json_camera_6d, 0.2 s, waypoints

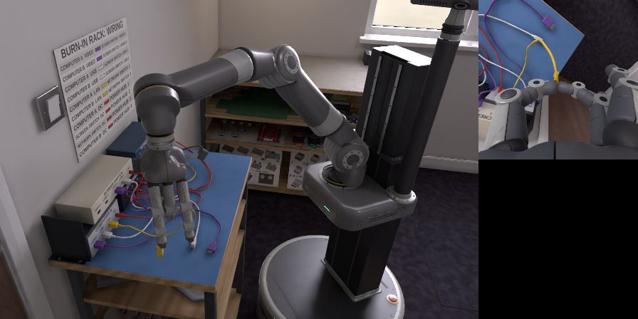R -167 126 903, 0 90 44, 33 41 -85, 0, tips 0 -12 159, 30 94 176, 0 8 161, -30 95 176. Base. Camera 756, 3 -85 -52
{"arm": {"position": [-0.167, 0.126, 0.903], "rotation": [0.944, -0.148, 0.294, 0.329, 0.412, -0.850], "gripper": 0.000, "thumb": [0.000, -0.012, 0.159], "index": [0.030, 0.094, 0.176], "middle": [0.000, 0.008, 0.161], "ring": [-0.030, 0.095, 0.176]}, "base": [0.000, 0.000, 0.000]}

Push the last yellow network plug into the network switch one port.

{"arm": {"position": [-0.168, 0.134, 0.901], "rotation": [0.985, -0.063, 0.158, 0.169, 0.430, -0.887], "gripper": 0.000, "thumb": [0.000, -0.007, 0.156], "index": [0.030, 0.094, 0.177], "middle": [0.000, -0.002, 0.155], "ring": [-0.030, 0.095, 0.177]}, "base": [0.000, 0.000, 0.000]}
